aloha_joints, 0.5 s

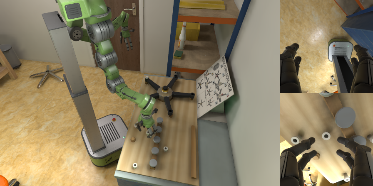R joints 80 4 5 101 123 144 116, 147 -565 73, 0 0 -100, 30 -95 0, 52, tips 19 -34 147, 18 34 146, -18 34 147, -18 -33 146. L joints 13 -32 77 65 124 143 -159, 427 275 163, 0 0 -100, 0 -100 0, 126, tips 18 74 147, 18 -74 147, -18 -74 147, -18 74 147. Torso joints 842. Base. Camera -169 -1098 991, 33 64 -70, 88 -48 -2
[0.221, -0.558, 1.351, 1.131, 2.164, 2.491, -2.769, 1.00, 0.018, 0.074, 0.147, 0.018, -0.074, 0.147, -0.018, -0.074, 0.147, -0.018, 0.074, 0.147, 1.394, 0.072, 0.095, 1.762, 2.153, 2.508, 2.021, 0.41, 0.019, -0.034, 0.147, 0.018, 0.034, 0.146, -0.018, 0.034, 0.147, -0.018, -0.033, 0.146, 0.842, 0.000, 0.000, 0.000]

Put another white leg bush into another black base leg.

[0.221, -0.558, 1.351, 1.131, 2.164, 2.491, -2.769, 1.00, 0.018, 0.074, 0.147, 0.018, -0.074, 0.147, -0.018, -0.074, 0.147, -0.018, 0.074, 0.147, 1.392, 0.079, 0.035, 1.744, 2.269, 2.346, 2.149, 0.21, 0.019, -0.020, 0.147, 0.018, 0.021, 0.147, -0.018, 0.021, 0.147, -0.018, -0.021, 0.146, 0.842, 0.000, 0.000, 0.000]
